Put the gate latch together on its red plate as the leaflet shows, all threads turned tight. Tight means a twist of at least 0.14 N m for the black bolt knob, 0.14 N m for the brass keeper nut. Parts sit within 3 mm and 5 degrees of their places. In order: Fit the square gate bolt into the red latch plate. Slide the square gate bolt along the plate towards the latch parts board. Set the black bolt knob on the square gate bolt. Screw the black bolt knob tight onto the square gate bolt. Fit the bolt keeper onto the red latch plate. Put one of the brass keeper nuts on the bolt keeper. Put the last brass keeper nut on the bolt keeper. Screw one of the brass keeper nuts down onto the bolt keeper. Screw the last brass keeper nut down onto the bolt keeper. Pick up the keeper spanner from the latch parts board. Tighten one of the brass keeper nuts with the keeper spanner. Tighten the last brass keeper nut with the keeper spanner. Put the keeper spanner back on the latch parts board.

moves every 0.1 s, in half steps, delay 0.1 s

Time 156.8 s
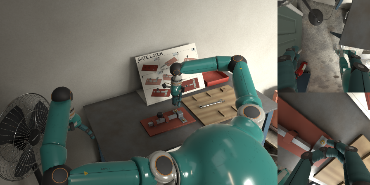C534 R535721543500600500542500591000t500521619i512516646m488515646e609655531 L421683437500600501586500551126t500575645i512426647m488426647e429653367

Ri500499500
hold
R501502498t500500501
hold
hold
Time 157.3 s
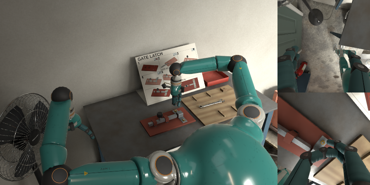C534 R535721542500600500542500591000t500520617i512516647m488515646e609655531 L421683437500600501586500551126t500575645i512426647m488426647e429653367

Rt500501498
Rt500501497
hold
R499500497498474499500
R499502494498426499500e494502501
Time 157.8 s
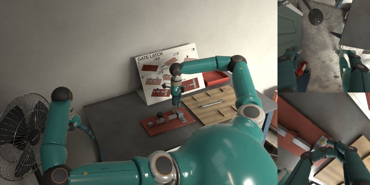C534 R535721542500600500535500594000t500520617i512516647m488515647e609655531 L421683437500600501586500551126t500575645i512426647m488426647e429653367

R500504493499394502500
R503502492499384502500t500500501
R507502493499382502500e509508501
R511502495499382502500e510502499
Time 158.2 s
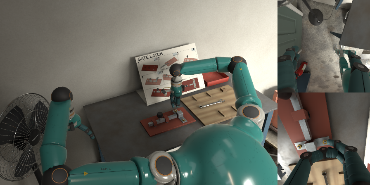C534 R535721541500600500466500594000t500521617i512516647m488515647e609657532 L421684437500600501586500551126t500575645i512426647m488426647e429653367

R512502500499382502500t500500502
R514502504499380502500
R512504508500382500500t500500502
R507502512500382500500t500500499e502506501
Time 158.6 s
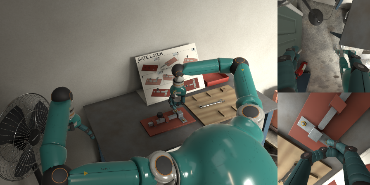C534 R538722541500600500403500523000t500521618i512516647m488515647e613659532 L421684437500600501586500551126t500575645i512426647m488426647e429653367

R500502514499382502500t500500498
R496502514499382502500
R493504514500380500500
R490504512500380500500t500501500e489508502
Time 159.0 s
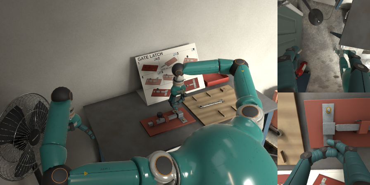C534 R538722544500600500420500440000t500520617i512516647m488515647e612662533 L421684437500600501586500551126t500575645i512426647m488426647e429653367

R487502508499382502500e488506504
R487502506499382502500t500500501e486508503
R488504504500382500500t500500501e483510503
R486502500500380500500t500500498e486508503
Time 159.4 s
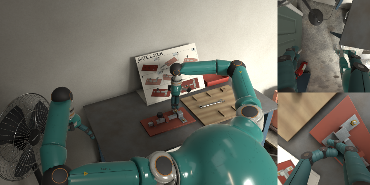C534 R535723546500600500495500400000t500520618i512516647m488515647e609664533 L421683437500600501586500551126t500575645i512426647m488426647e429653367

R488508500499406502500
R494520498500456500500
R503522499500514500500
R509514501500570500500
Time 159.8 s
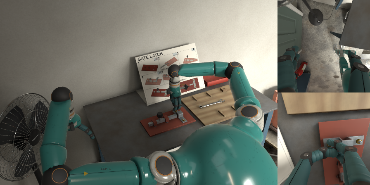C534 R533725545500600500531500405000t500520616i512515646m488515646e608666534 L421683437500600501586500551126t500575645i512426647m488426647e429653367

R513508502501606498500t500501500e514492497
R514508500501618498500i500501501m500499501e514492497
R514508497501618498500t500500501i500502503m500499502e514492497
R514508493501620498500t500500501e514492497
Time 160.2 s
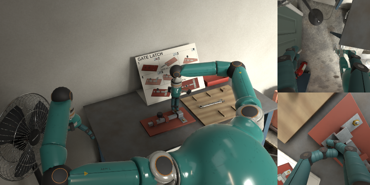C534 R536725545500600500453499412000t500521617i512514646m488514646e610664533 L421684437500600501586500551126t500575645i512426647m488426647e429653367

R511508491501620498500t500500502i500503503m500499502e511492498
R509510489501620498500t500500503i500505503m500500502e509496497
R506510487499618497500e502494497
R503510488499620497500e504492498
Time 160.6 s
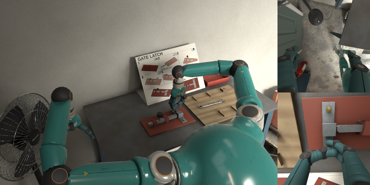C534 R538725543499600500405499469000t500520619i512513647m488514648e612662533 L421683437500600501586500551126t500575645i512426647m488426647e429653367

R499512487499620497500e498494499
R496512488499620497500e493496500
R493512488499620497500e488492500
R491512489499620497500
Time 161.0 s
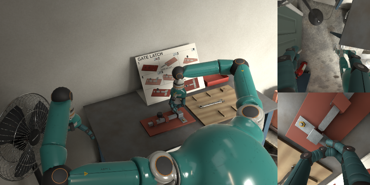C534 R537725540499600500421499561000t500519620i512513648m488513648e612660532 L421684437500600501586500551126t500575645i512426647m488426647e429653367

R488512492499618497500
R487512494499618497500
R485512497499620497500e483494501
R484512502499620497500e481490500
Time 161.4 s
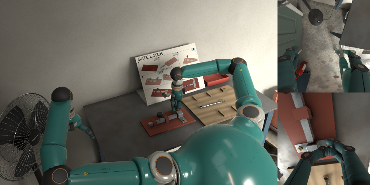C534 R535725538500600500496500600000t500519621i512513648m488514648e609658532 L421683437500600501586500551126t500575645i512426647m488426647e429653367

R485512505501618498500t500502495i500502498m500502497e484490499
R486512507500618500500i500504497m500505497
R488512511500618500500t500502494i500506497m500507497
R490508512500620500500m500505498
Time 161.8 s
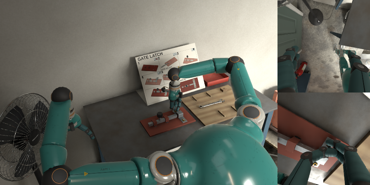C534 R532726539500600500573500568000t500520617i512514644m488516644e606657532 L421684437500600501586500551126t500575645i512426647m488426647e429653367

R494498513500592500500t500501498i500506502m500504501e489490498
R499486509500548500500i500503504m500500504
R507476507500488500500t500500501i500496503m500494503
R524472511500430500500i500495501m500490502
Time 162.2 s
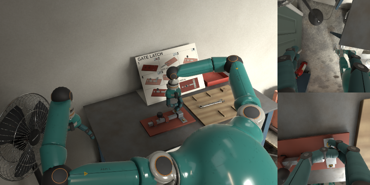C534 R531724541500600500594500534000t500521615i512519646m488519646e604655532 L420684437500600501586500551126t500575645i512426647m488426647e429653367

R527478510499422502500t500500502i500496500m500495501
R514490504499456502500m500499500
Rt500500502m500500499
Rt500500502
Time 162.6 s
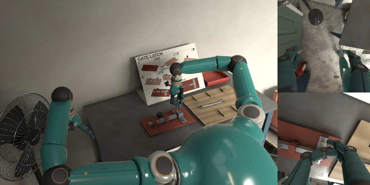C534 R535721542500600500572500569000t500521617i512515647m488515648e609655531 L421683437500600501586500551126t500575645i512426647m488426647e429653367

R500500500t500500503
R501500498500476500500
R496502495500432500500t500500499m500499499e497500501
R496504492500400500500m500499499
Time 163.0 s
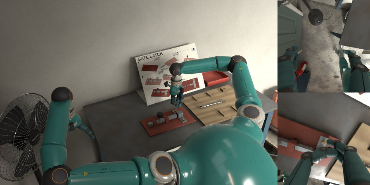C534 R535721542500600500562500578000t500521619i512516647m488516647e609655531 L421683437500600501586500551126t500575645i512426647m488426647e429653367

R498504489500390500500
R503504488497390501500e503510502
R508502491499390502500t500500501e509508501
R512502493499390502500e514506500
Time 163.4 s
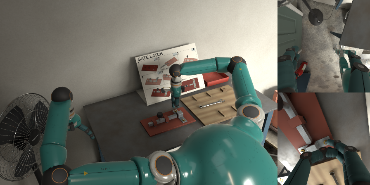C534 R535721540500600500476500597000t500520617i512516647m488515647e610657532 L421684437500600501586500551126t500575645i512426647m488426647e429653367

R514502497499390502500e517506499
R513504502498388499500t500501498e512508500
R512504508500388500500t500501497e509510501
R507502512499390502500e503512502
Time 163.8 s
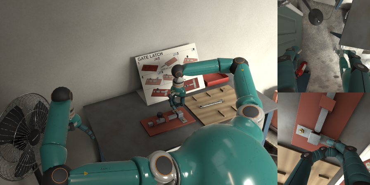C534 R538722540500600500418500557000t500520618i512516647m488515647e612658532 L421684437500600501586500551126t500575645i512426647m488426647e429653367

R503502514497392501500e501512503
R500502514499390502500e498512503
R498504513500388500500t500501500e498512503
R496504514500388500500e493508503
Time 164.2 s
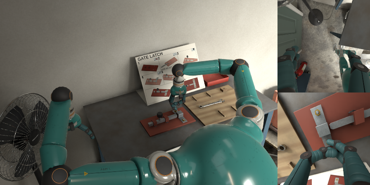C534 R538722543500600500405500469000t500520616i512515647m488515647e612662533 L421683437500600501586500551126t500575645i512426647m488426647e429653367

R492504512499390502500t500500501e491508503
R489504509499390502500t500500502e492508504
R488504507500390500500
R487502506500390500500t500500503
